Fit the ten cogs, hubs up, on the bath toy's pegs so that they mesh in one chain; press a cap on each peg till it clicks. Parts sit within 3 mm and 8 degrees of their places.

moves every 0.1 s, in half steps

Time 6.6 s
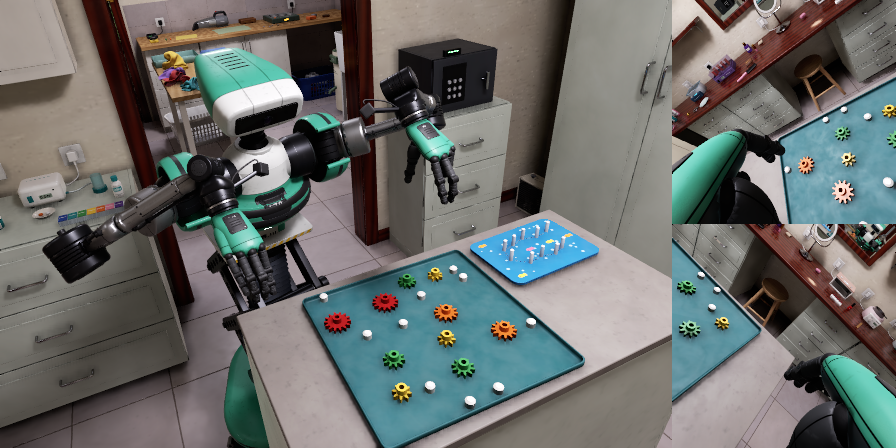C532 R452641435501600500556500417096t515488623i521606624m504606625r487607622l472604602e362631450 L541622476499600501444499583096t515512623i523394624m506394625r490460566l478461560e555614567

hold
hold
hold
hold
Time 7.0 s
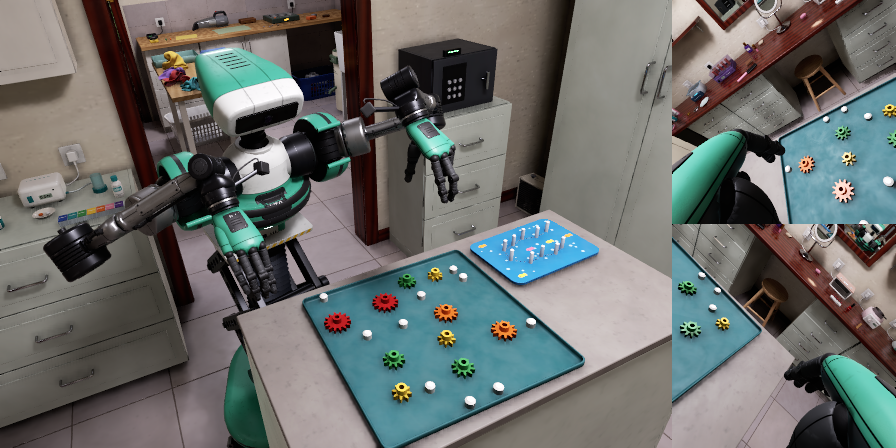C532 R452641435501600500556499417096t515488623i521606624m504606625r487607622l472604602e361631450 L541622476499600501444499583096t515512623i523394624m506394625r490460566l478461560e555614567

hold
hold
R497498500 L500500500i500502501
R484496498 L497504490t500494501i500509501m500506500
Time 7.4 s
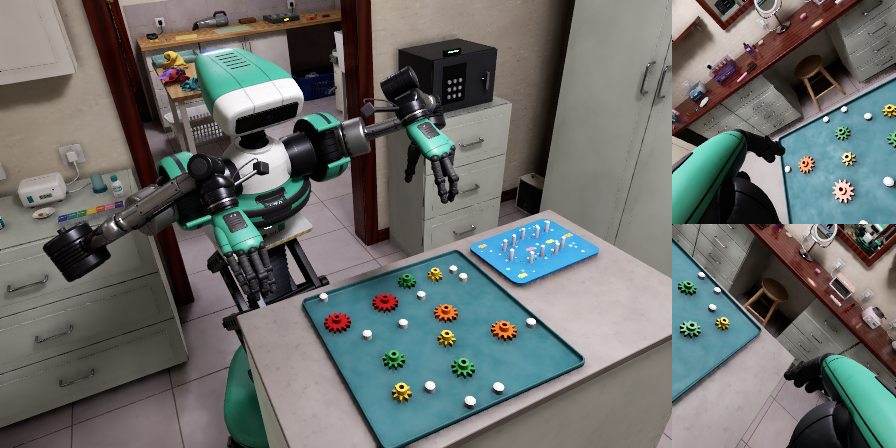C532 R452640435501600500556499417096t515488623i521606624m504606625r487607622l472604602e361631450 L541622476499600501444499583096t515512623i523396625m506394625r490460566l478461560e555614567

R466492496500502500500 L492508477500502500500t500489501i500514501m500512500
R447488495 L484516457500506500500t500488501i501512500m500512500
R437486495500504500500 L479526436500508500500t500488500i501510500m500512500
R427484492 L472542414500510500500t500488500i500511500m500512500
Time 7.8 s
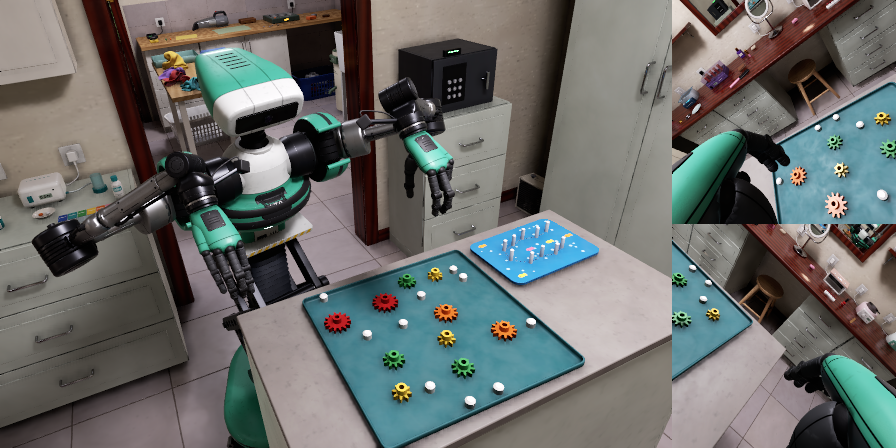C532 R441638434501600500554499416096t515488623i521606624m504606625r487607622l472604602e353631455 L538627466499600501448499585070t515496624i524413626m506410625r490460566l478461560e554615560

R421482491502504501500 L470554398498512499500t500487500i500511500m500512500
R414480490502504501500 L466560388498512499500t500488500i500511500m500512500
R413478492500504500500 L465564387498512499500t500489500i500505500m500511500e466512420
R413478492500504500500 L465568390498512499500t500492500i500506500m500505500
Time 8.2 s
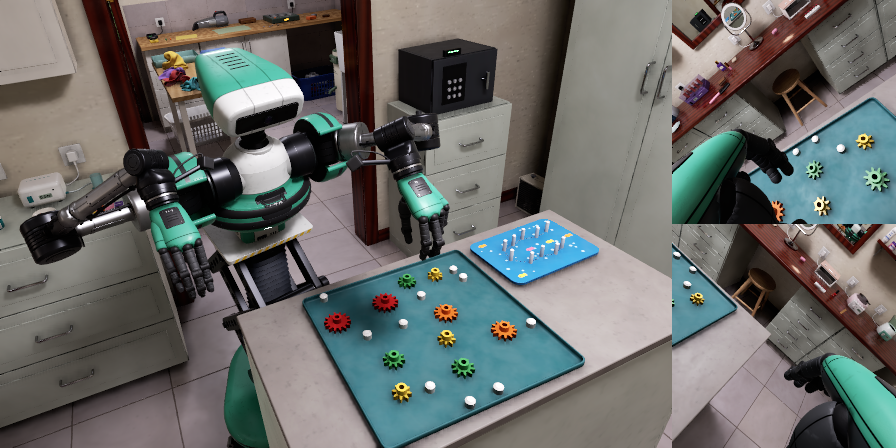C532 R425635432501600500552499415096t515488623i521606624m504606625r487607622l472604602e340631466 L532638446499600502454498589044t515483624i524424626m506424625r490460566l478461560e548617543

R417480493500504503500 L466572393497512500500t500498500m500504500
R425482491500504503500 L467578394497512500500t500501500i500502500m500501500
R434484493502504501500 L470582398497512500500t500495499i500503499m500505499r500500499l501500499
R443486494500504500500 L472588404497510498500t500498500i500500499m500501500r501500500l501500500
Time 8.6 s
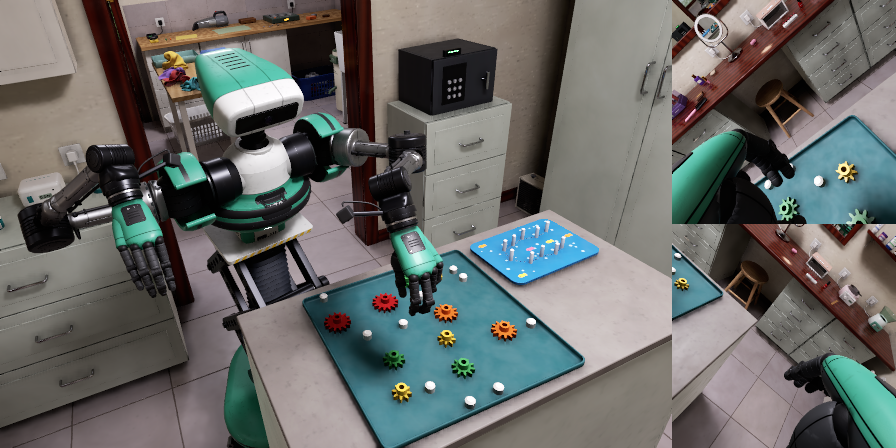C532 R408631431500600500549500413096t515488623i521606624m504606625r487607622l472604602e331631477 L524656421499600502463498593034t515478624i524429625m506429625r490460566l479461559e538624526

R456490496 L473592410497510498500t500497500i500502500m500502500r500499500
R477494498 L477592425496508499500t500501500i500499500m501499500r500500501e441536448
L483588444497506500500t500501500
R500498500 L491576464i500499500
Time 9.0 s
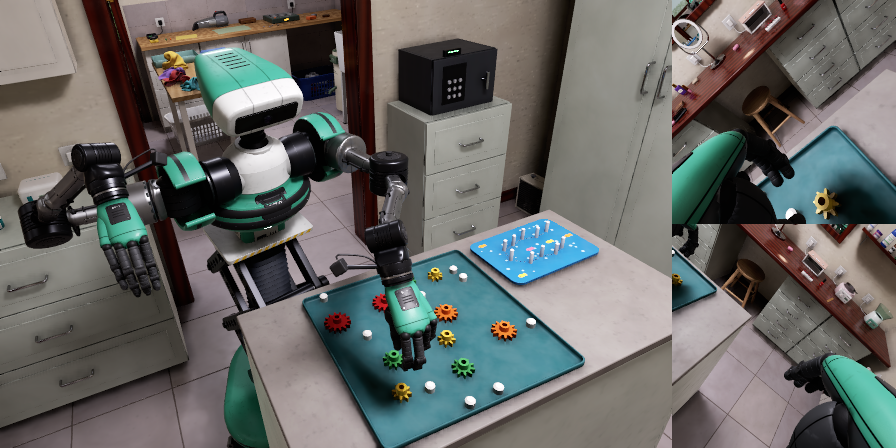C532 R403630430500600500549500413096t515488623i521606624m504606625r487607622l472604602e329631482 L520675407499600501469499595035t515478624i524428625m507428625r490460566l479461560e525631515

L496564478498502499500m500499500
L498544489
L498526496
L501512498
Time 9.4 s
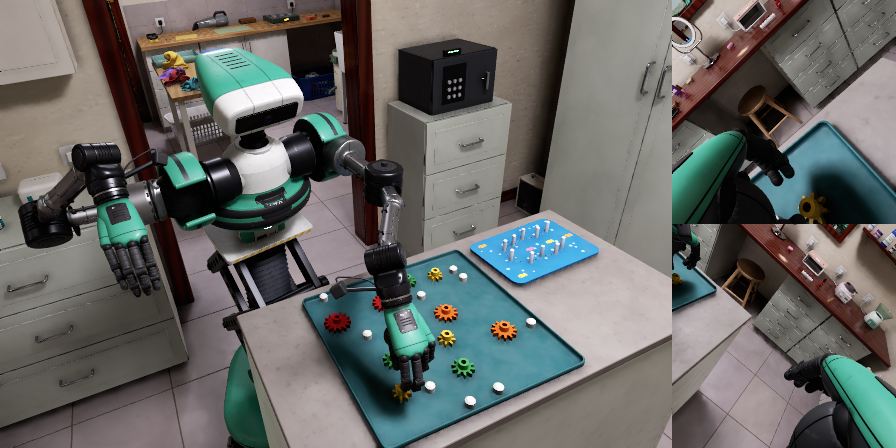C532 R403630430500600500549500413096t515488623i521606624m504606625r487607622l472604602e329631482 L519683405500600501469499595036t515478624i524428625m507428625r490460566l479461560e521636513

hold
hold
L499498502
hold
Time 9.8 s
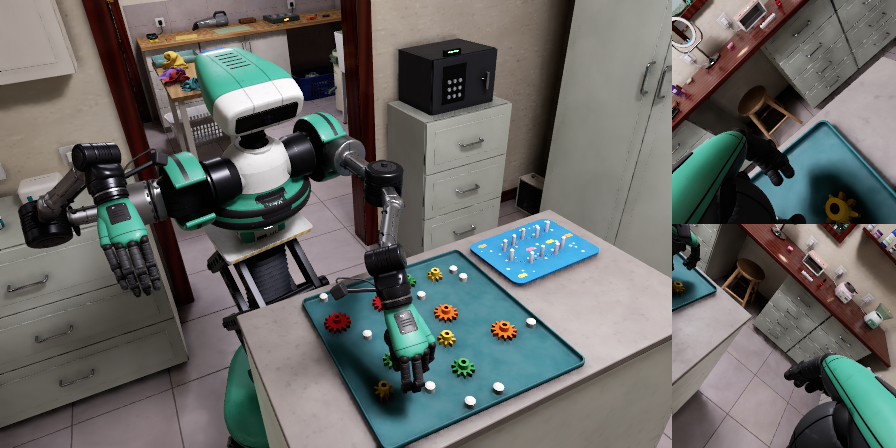C532 R403630430500600500549500413096t515488623i521606624m504606625r487607622l472604602e329631482 L519684405500600500469500595036t515478624i524428625m507428625r490460566l479461560e521637513

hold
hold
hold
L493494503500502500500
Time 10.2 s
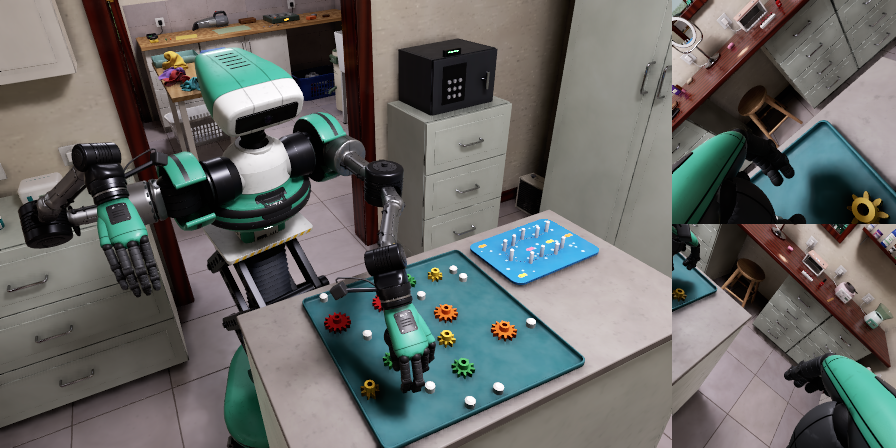C532 R403630430500600500549500413096t515488623i521606624m504606625r487607622l472604602e329631482 L519684405500600500469500595036t515478624i524428625m507428625r490460566l479461560e521637513

L484490506500504500500
L463488511500510500500
L446490514500514500500
L441498514500516500500
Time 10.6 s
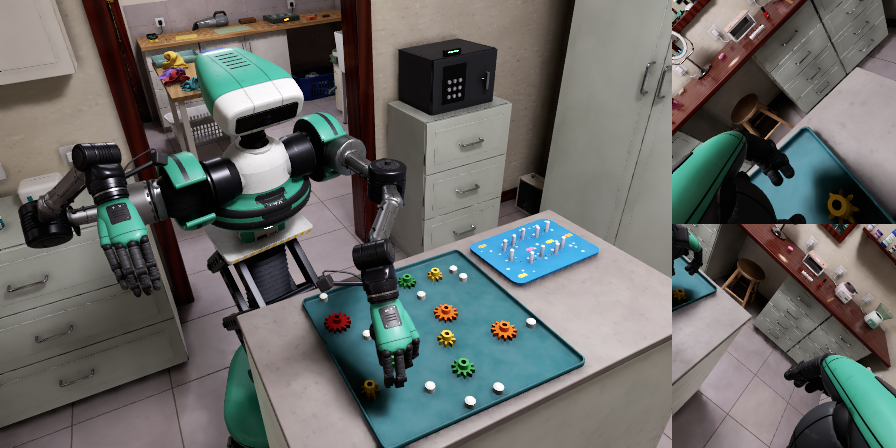C532 R403630430500600500549500413096t515488623i521606624m504606625r487607622l472604602e329631481 L512682407500600500475500597036t515478624i524428625m507428625r490460566l479461560e523636514

L448504515500514500500
L465510512500510500500
L481510506
L492506501
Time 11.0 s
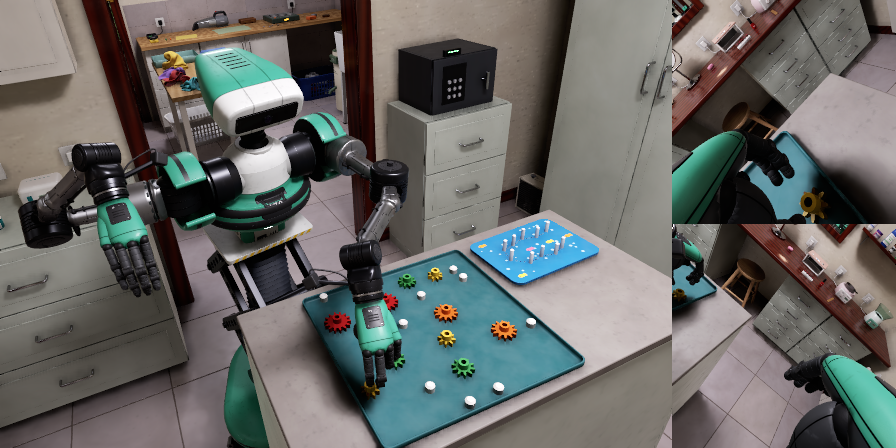C532 R403630430500600500549500413096t515488623i521606624m504606625r487607622l472604602e329631481 L504683409500600500482500598036t515478624i524428625m507428625r490460566l479461560e525637515

Le500494500
hold
hold
L500518500
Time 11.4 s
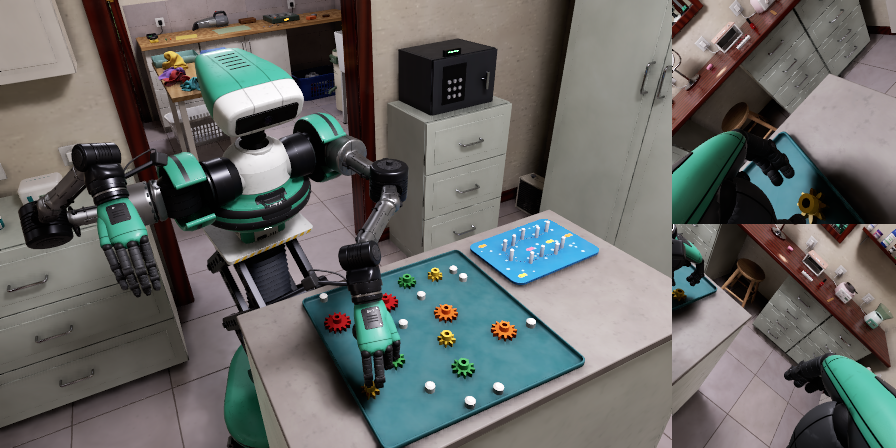C532 R403630430500600500549500413096t515488623i521606624m504606625r487607622l472604602e329631481 L504683409500600500482500598036t515478624i524428625m507428625r490460566l479461560e524637515

L500534500
L499530502
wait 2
L500498500
hold
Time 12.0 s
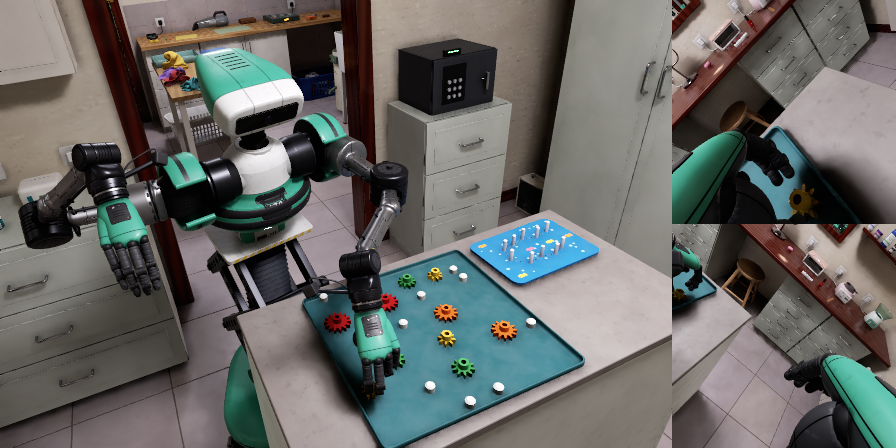C532 R403630430500600500549500413096t515488623i521606624m504606625r487607622l472604602e329631481 L504688409500600500482500598036t515478624i524428625m507428625r490460566l479461560e524639515

L500500500t500498500i500502500m500502500
L500510500t500495500i500504500m500504500
L500520500i500504500m500504500
L500520500t500496500i500504500m500504500
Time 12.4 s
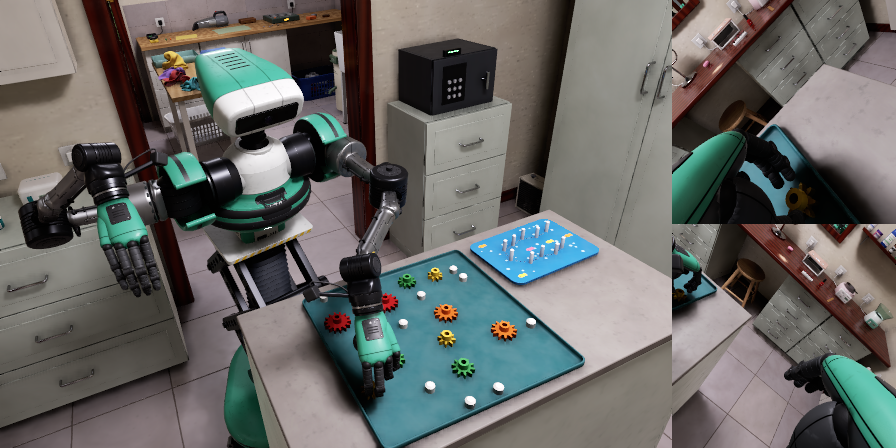C532 R403630430500600500549500413096t515488623i521606624m504606625r487607622l472604602e329631481 L504691409500600500482500598027t515474624i524432625m507431625r490460566l479461560e524640515

L500514500t500497500i500504500m500504500
Lt500497500i500504500m500504500
Lt500496500i500504500m500504500
Lt500496500i500504500m500504500
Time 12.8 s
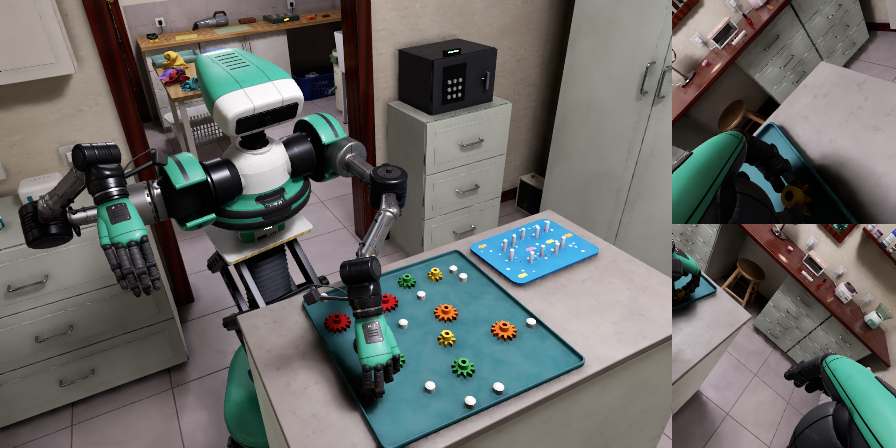C532 R403630430500600500549500413096t515488623i521606624m504606625r487607622l472604602e329631481 L504692409500600500482500598020t515471624i524436625m507436625r490460566l479461560e524641515

Lt500496500i500504500m500505500
L500500500t500496500i500504500m500505500
Lt500499500i499500500m500501500
Lt500494498i499502499m500501499r500500498l500500499
Lt500491497i499503499m499503498r500500497l500500497
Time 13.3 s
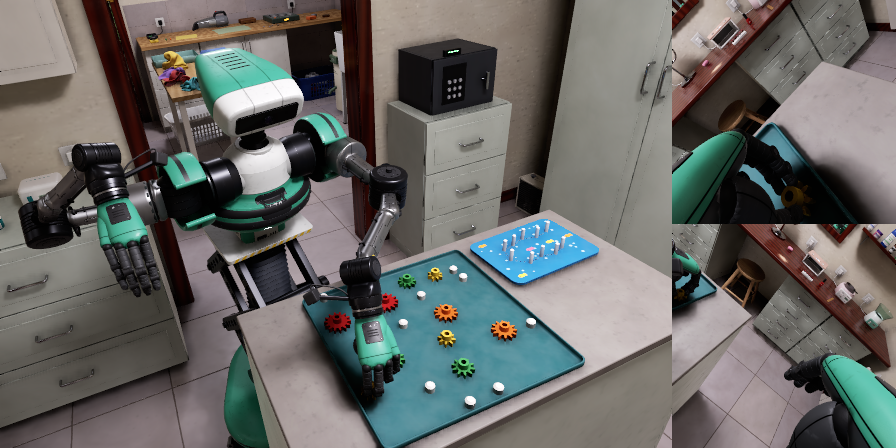C532 R403630430500600500549500413096t515488623i521606624m504606625r487607622l472604602e329631481 L504692409500600500482500598015t515469625i523439625m507439626r490460566l479461559e524641515

Lr500500497
L500494500t500493498i500504499r500500497l501500497
L502486501t500495499i500503499r500500497
L502468504r500500497l500500498
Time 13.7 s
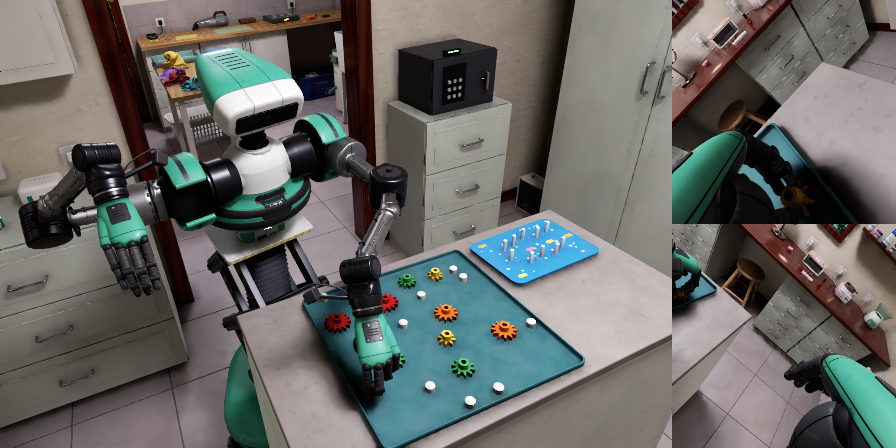C532 R403630430500600500549500413096t515488623i521606624m504606625r487607622l472604602e329631481 L504691409500600500482500598014t515468624i524439625m506439625r490460562l479460556e524641515

L506452509t501495499l500500498
L519434521500496500500r500499498l500499498e526466518
L538426537500492500500e542460530
L560430557500488500500e562464551
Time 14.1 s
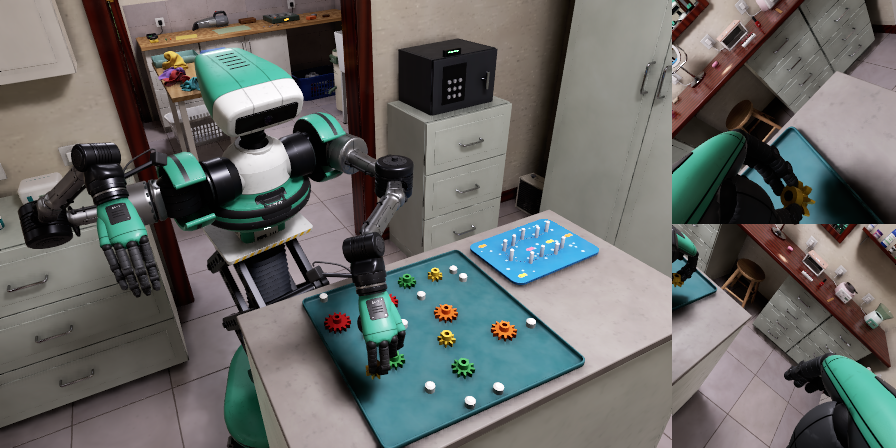C532 R403630430500600500549500413096t515488623i521606624m504606625r487607622l472604602e329631481 L507681411500600500480500598014t515468624i524439625m506439625r491460559l479460554e530634518

L579446575502484501500t501493498i499503499r499499499e573476566
L591468586502482501500t501492498i499504499m500504499l500499499e575488578
L593488590502482501500r500499498e571498587
L595498591502482501500t501492498r500499498l500499498e562500588
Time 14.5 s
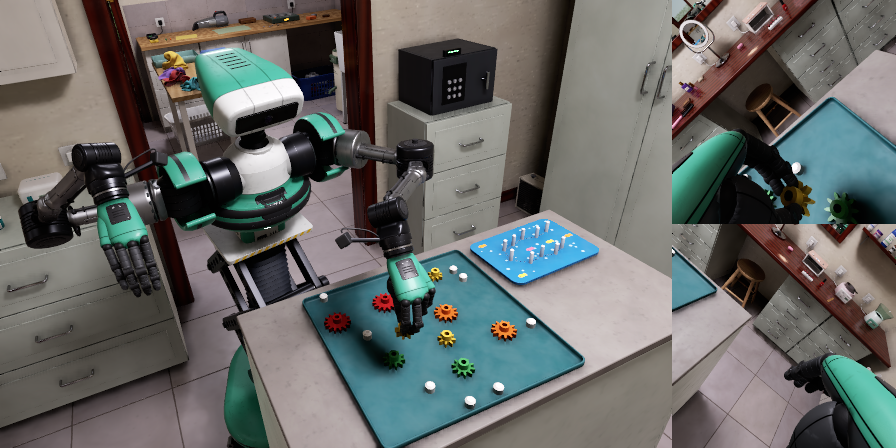C532 R403629430500600500549500413096t515488623i521606624m504606625r487607622l472604602e329631482 L525671429500600499468501595014t515468624i524439625m506439625r490459558l479459553e545631534

L595500594502480501500e556502594
L595500594502480501500r500499499e548504595
L596500593502480501500e537504593
L595500591502480501500e529502594
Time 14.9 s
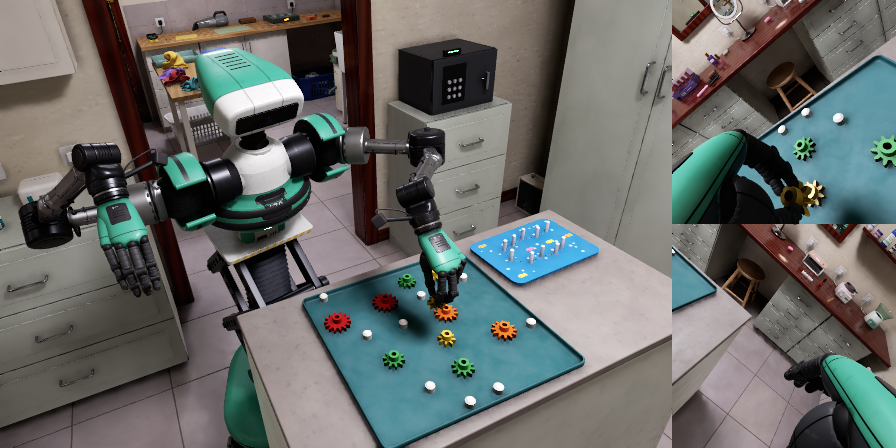C532 R403630430500600500549500413096t515488623i521606624m504606625r487607622l472604602e329631481 L545671448500600499455501589014t515468624i524439625m506439625r490458556l478458551e555632554

Re501504496 L595502591502482501500e523502592
L595502591503482500500e516504588
L595500591501480498500e510504590
L595498591500480500500
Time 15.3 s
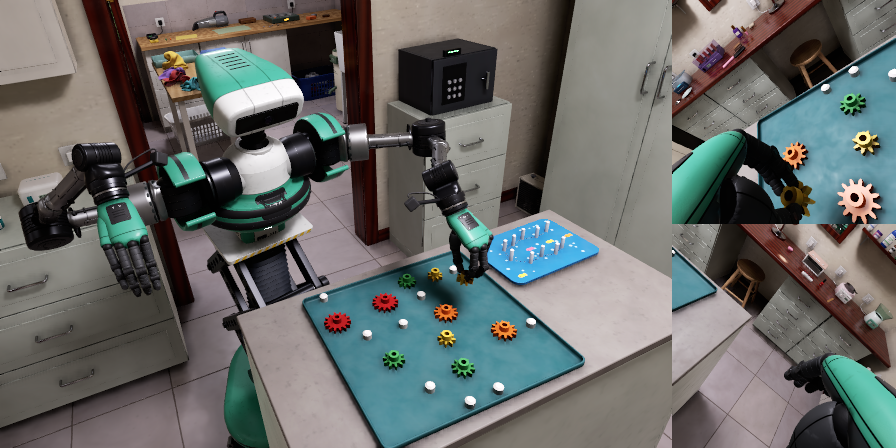C532 R403630430500600499549499413096t515488623i521606624m504606625r487607622l472604602e329632481 L562671465500600500445500583014t515468624i524439625m506439625r490457556l478458551e559633573

L595500591502482501500
L593502590502482501500
L593500590501480498500
L593500590501480498500
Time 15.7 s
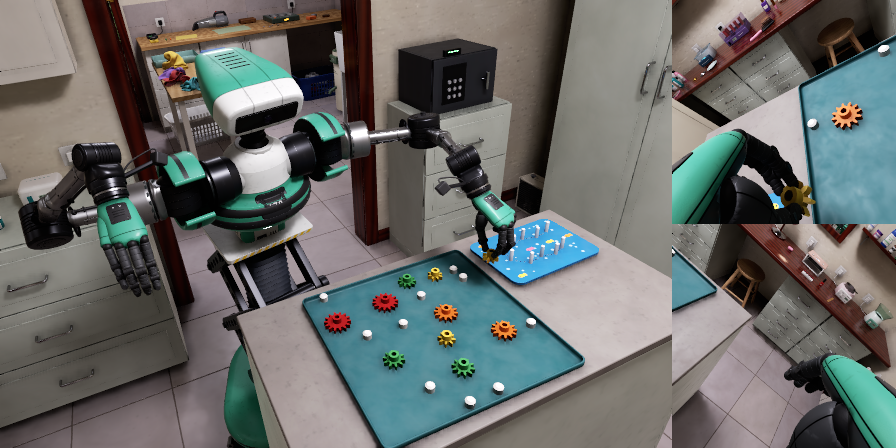C532 R403630430500600500549500413096t515488623i521606624m504606625r487607622l472604602e329631481 L584671487500600499432500574014t515468624i524439625m506439625r490457556l478458551e558634589

L593498590500480500500
L595498591500482500500
L593500590502482501500
L593500590502482501500
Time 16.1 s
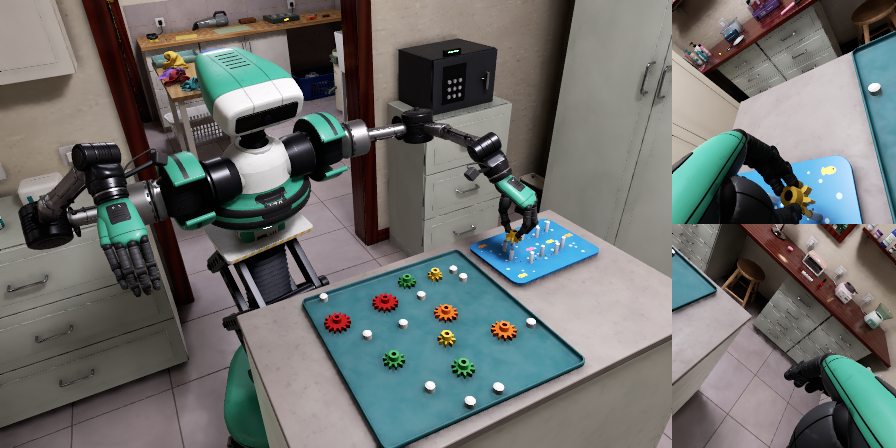C532 R403629430500600500549500413096t515488623i521606624m504606625r487607622l472604602e329631481 L604671506500600500423500564014t515468624i524439625m506439625r490457556l478458551e555634601

L591500586501482498500
L581500579501482498500
L571498570500484500500
L558500556500488500500
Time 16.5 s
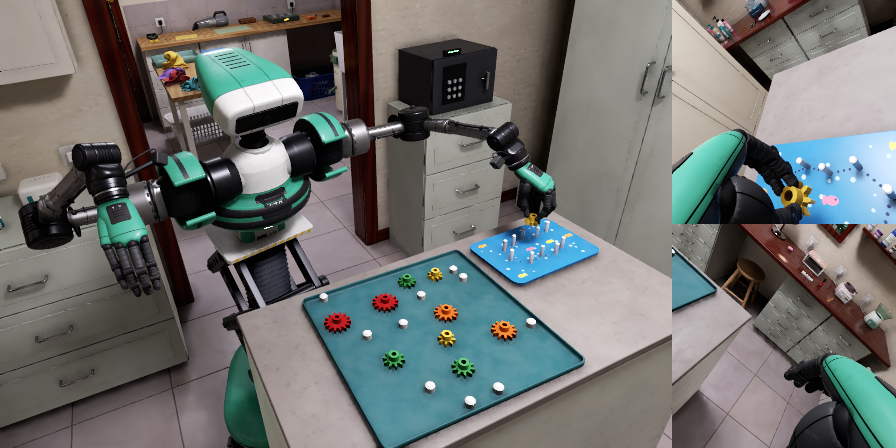C532 R403630430500600500549500413096t515488623i521606624m504606625r487607622l472604602e329631481 L621671522499600500416500554014t515468624i524439625m506439625r490457556l478458551e553634605

L545500544501490498500
L529500528
L517498517498496499500
L507498507
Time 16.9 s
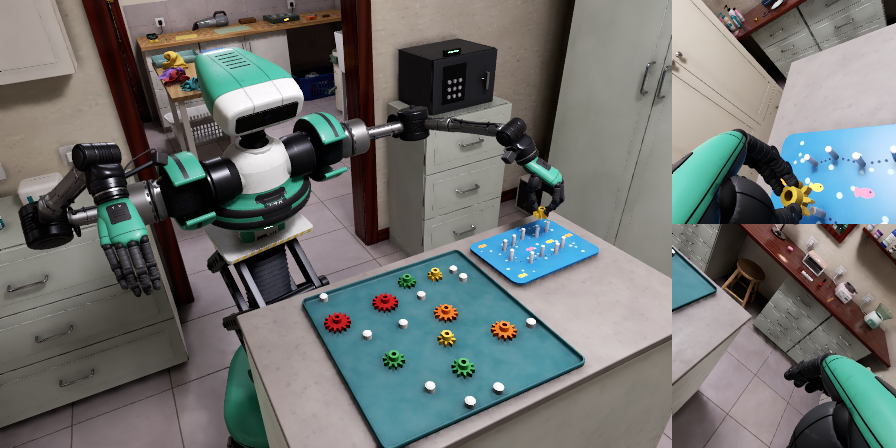C532 R403630430500600500549500413096t515488623i521606624m504606625r487607622l472604602e329631481 L628672529500600500413500549014t515468624i524439625m506439625r490457556l478458551e553635606

hold
hold
L499514502501498498500
L498528503501494498500
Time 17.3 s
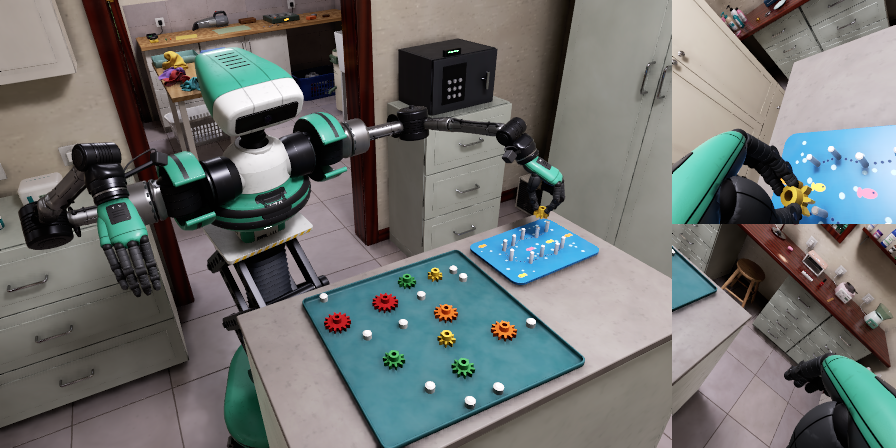C532 R403630430500600500549500413096t515488623i521606624m504606625r487607622l472604602e329631481 L629672530500600499413500549014t515468624i524439625m506439625r490457556l478458551e553635606

L499534504500492500500
L499532504500494500500
L498528503
L497522500
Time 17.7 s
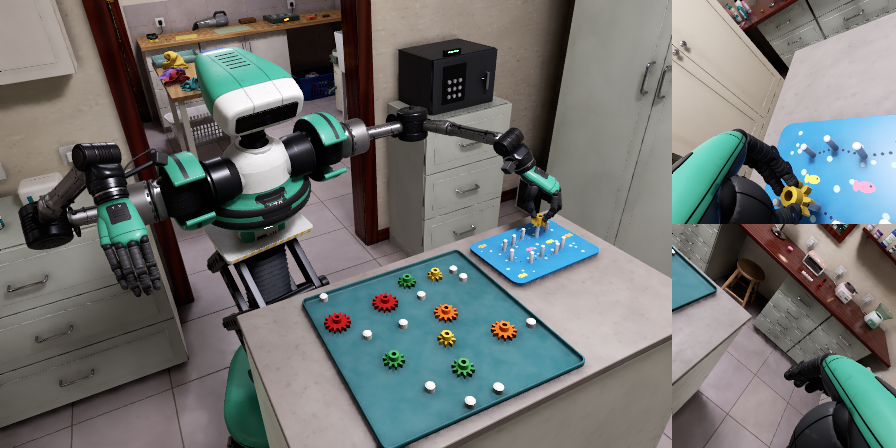C532 R403630430500600500549500413096t515488623i521606624m504606625r487607622l472604602e329631481 L629679531501600500411500545014t515468624i524439625m506439625r490457556l478458551e552635607

L500516500t500492498r499499499
L500516500
L500518500
L500520500
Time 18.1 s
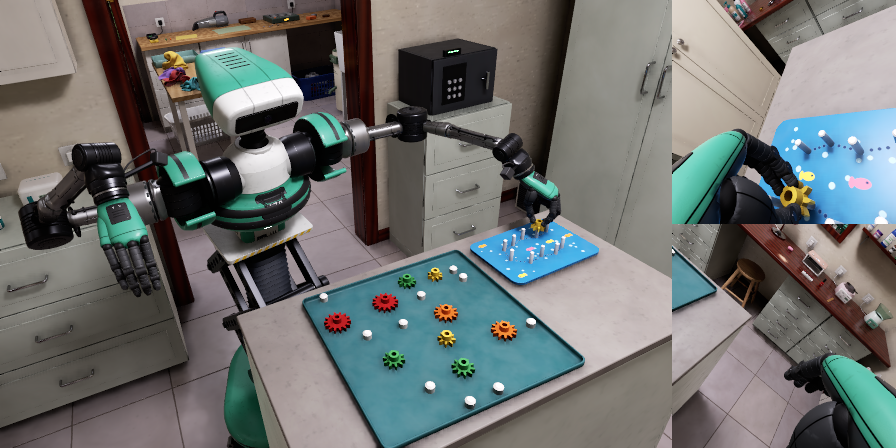C532 R403630430500600500549500413096t515488623i521606624m504606625r487607622l472604602e329631481 L628683530501600500411501545013t515468624i524440625m506439625r490457556l478458551e552636608

L500512500
L500504500
hold
hold
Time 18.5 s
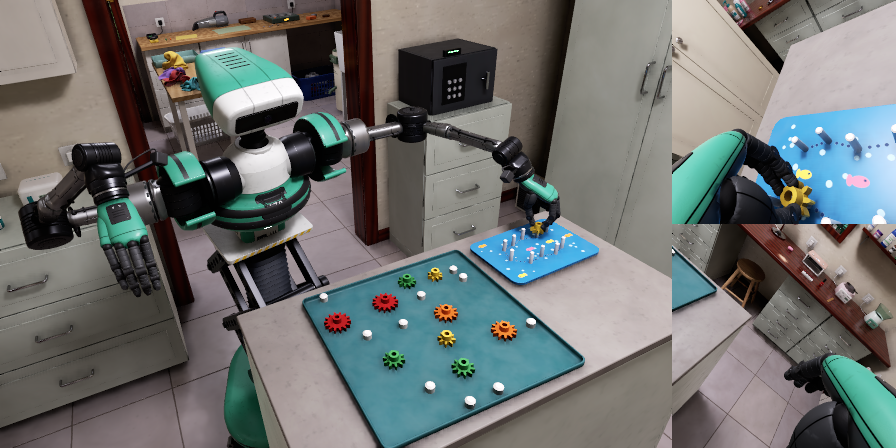C532 R403630430500600500549500413096t515488623i521606624m504606625r487607622l472604602e329631481 L628685530501600500411501545013t514468624i524440625m506439625r490457556l478458551e552636608

L500512500500494497500
L498522499501490496500
L498522499
L500516500
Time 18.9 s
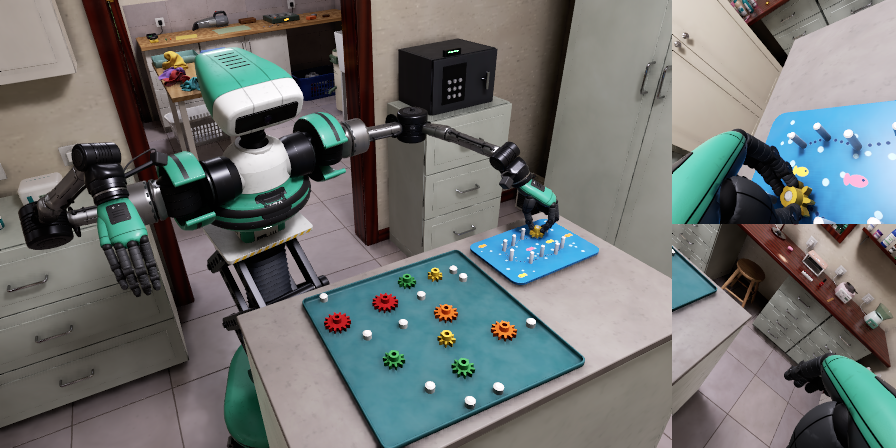C532 R403630430500600500549500413096t515488623i521606624m504606625r487607622l472604602e329631481 L628688530502600500409502541013t514468624i524440625m506439625r490457556l478458551e552636608

L500512500
L500508500
hold
hold
Lt501494498i499503499
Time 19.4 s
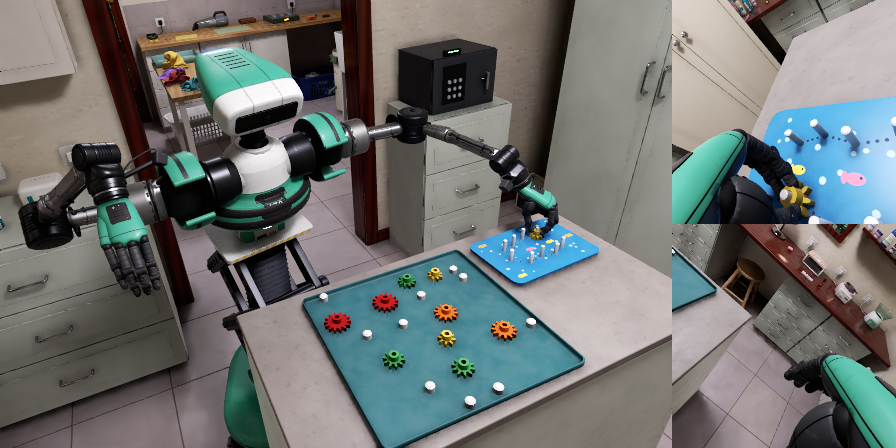C532 R403630430500600500549500413096t515488623i521606624m504606625r487607622l472604602e329631481 L628690530503600500409502541016t514469624i524439625m506438626r490457556l478458551e552637608

Lt500498500i500501500m500501500
Lt500501500i500499500m500499500
Lt500501500i500499500
Lt500502500i500498500m500498500
Lt500502500i500497500m500497500
Lt500505500i500494500m500494500r500501501l500501501
Lt501508500i500491500m500491500r500501502l500500503
Lr500502506l500501504
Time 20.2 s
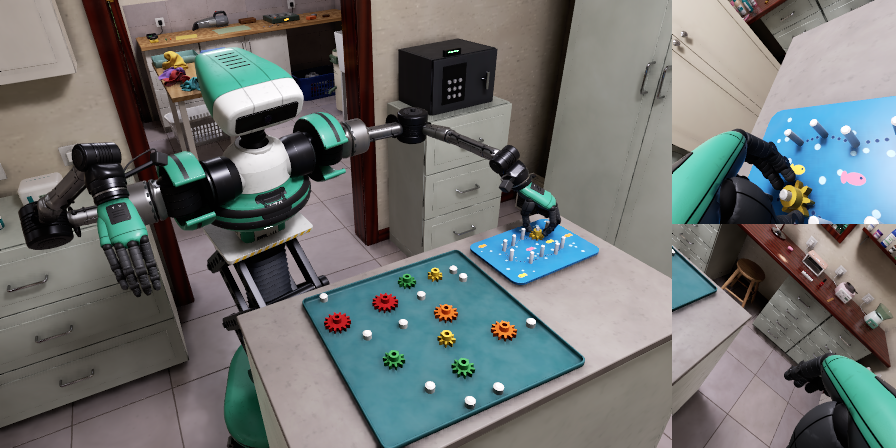C532 R403630430500600500549500413096t515488623i521606624m504606625r487607622l472604602e329631481 L628690530503600500409502541031t515476624i524430625m506430626r490458558l478458553e552637608

Lr500501503l501503504
L500498500r500501506l501502505
Lr500501505
hold
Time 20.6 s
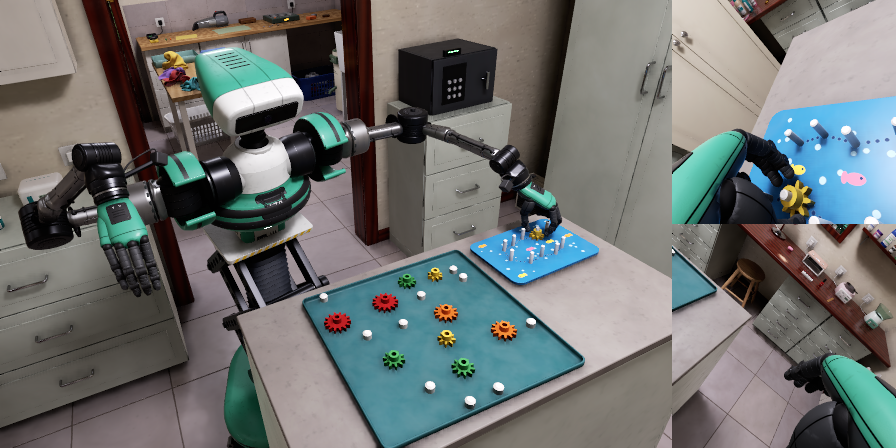C532 R403630430500600500549500413096t515488623i521606624m504606625r487607622l472604602e329631481 L628690530503600500409502541036t515478624i524428625m506428626r490460565l479461558e552637608

L500496500r500500502l500500501
L500490500
L499476502
L497462498l501500501
